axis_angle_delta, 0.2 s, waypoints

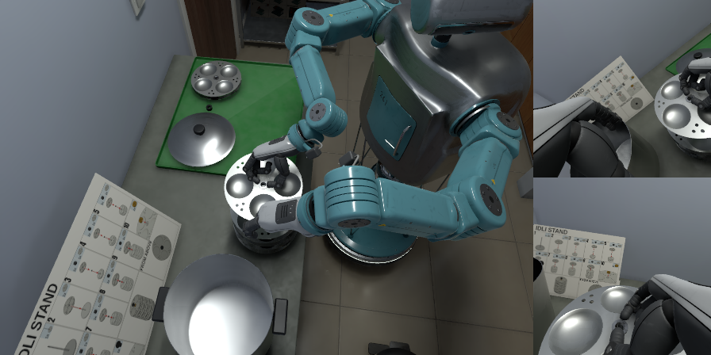R 588 129 242, 36 41 -84, 75 -66 0, 8, tips 18 31 107, 18 61 108, 7 45 63. L 604 301 368, -14 -3 -99, -88 45 11, 96, tips 15 12 123, 21 -106 124, 4 -106 125. Base. Camera 717 536 989, -17 -49 -86, -93 36 -2

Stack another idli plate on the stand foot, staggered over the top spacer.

right position: 0.0 0.0 -1.3; gripper: 0.0; thumb: 0.0 0.5 -0.3; index: 0.1 -0.7 -0.3; middle: 0.0 0.0 0.0
left position: 0.0 0.0 0.0
base: 0.0 0.0 0.0
